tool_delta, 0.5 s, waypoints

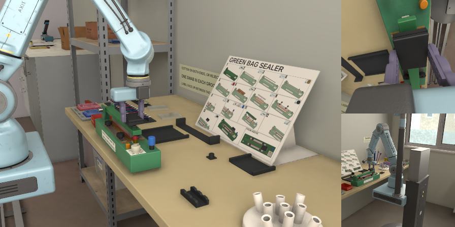R -92 286 959, 0 100 0, -90 0 -44, 42. Base. Camera 417, 0 28 96, 100 0 0

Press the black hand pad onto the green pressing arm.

R500500506500500500491 B500500500
